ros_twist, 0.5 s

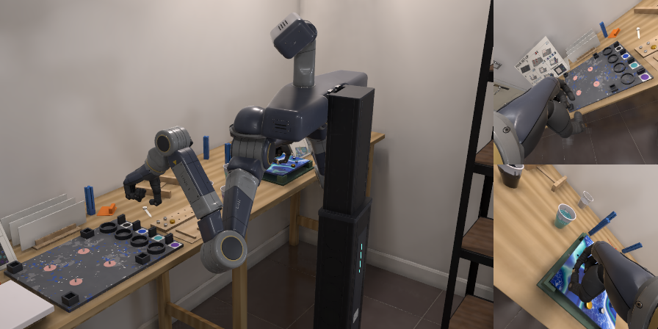R 358 -530 77, 0 0 -100, 100 7 0, 2, tips 17 34 106, 18 57 108, 7 45 62, -10 43 56, -22 42 51. L 322 380 274, 0 0 -100, -100 0 0, 15, tips 17 -26 107, 17 -68 108, 6 -44 74, -10 -40 66, -21 -39 60. Base. Camera -589 1463 934, 45 -82 -36, -88 -48 0

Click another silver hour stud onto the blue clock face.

right_twist: {linear: {x: -0.019, y: -0.073, z: -0.047}, angular: {x: 0.01, y: 0.00, z: -0.02}}
right_gripper: {position: 0.000}
right_thumb: {thumb_x: 0.000, thumb_y: 0.000, thumb_z: 0.000}
right_index: {index_x: 0.000, index_y: 0.000, index_z: 0.000}
right_middle: {middle_x: 0.000, middle_y: 0.000, middle_z: 0.000}
right_ring: {ring_x: 0.000, ring_y: 0.000, ring_z: 0.000}
right_little: {little_x: 0.000, little_y: 0.000, little_z: 0.000}
left_twist: {linear: {x: 0.000, y: -0.001, z: 0.000}, angular: {x: 0.00, y: 0.00, z: 0.00}}
left_gripper: {position: 0.015}
left_thumb: {thumb_x: 0.000, thumb_y: 0.000, thumb_z: 0.000}
left_index: {index_x: 0.000, index_y: 0.000, index_z: 0.000}
left_middle: {middle_x: 0.000, middle_y: 0.000, middle_z: 0.000}
left_ring: {ring_x: 0.000, ring_y: 0.000, ring_z: 0.000}
left_little: {little_x: 0.000, little_y: 0.000, little_z: 0.000}
cmd_vel: {linear: {x: 0.000, y: 0.000}, angular: {z: 0.000}}
